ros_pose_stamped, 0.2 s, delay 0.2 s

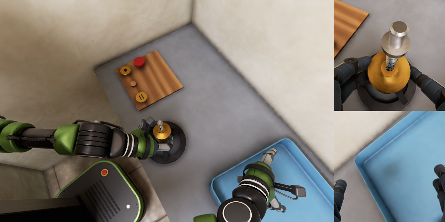R 655 -432 972, 57 -36 -74, -69 -69 -21, 126, tips 0 -75 146, 12 74 147, -12 74 147. L 516 -111 940, 65 12 -75, 18 -98 -1, 52, tips 0 35 145, 12 -34 146, -12 -34 146. Base. Camera 428 -285 1522, 24 34 -91, 75 -66 -5
right_pose: {position: {x: 0.6552, y: -0.4325, z: 0.9720}, orientation: {x: 0.846, y: -0.391, z: 0.360, w: 0.044}}
right_gripper: {position: 0.1261}
right_thumb: {thumb_x: 0.0000, thumb_y: -0.0749, thumb_z: 0.1456}
right_index: {index_x: 0.0115, index_y: 0.0736, index_z: 0.1467}
right_middle: {middle_x: -0.0115, middle_y: 0.0736, middle_z: 0.1467}
left_pose: {position: {x: 0.5155, y: -0.1111, z: 0.9399}, orientation: {x: -0.931, y: -0.080, z: -0.354, w: 0.036}}
left_gripper: {position: 0.0516}
left_thumb: {thumb_x: 0.0000, thumb_y: 0.0346, thumb_z: 0.1448}
left_index: {index_x: 0.0115, index_y: -0.0338, index_z: 0.1462}
left_middle: {middle_x: -0.0115, middle_y: -0.0343, middle_z: 0.1463}
base: {forward: 0.0000, left: 0.0000, turn_left: 0.000}

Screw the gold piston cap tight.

right_pose: {position: {x: 0.6552, y: -0.4322, z: 0.9721}, orientation: {x: 0.846, y: -0.391, z: 0.360, w: 0.045}}
left_pose: {position: {x: 0.5167, y: -0.1079, z: 0.9381}, orientation: {x: -0.904, y: 0.241, z: -0.342, w: -0.087}}
left_gripper: {position: 0.0370}
left_thumb: {thumb_x: 0.0000, thumb_y: 0.0201, thumb_z: 0.1418}
left_index: {index_x: 0.0115, index_y: -0.0235, index_z: 0.1440}
left_middle: {middle_x: -0.0115, middle_y: -0.0229, middle_z: 0.1441}
base: {forward: 0.0001, left: 0.0000, turn_left: 0.000}
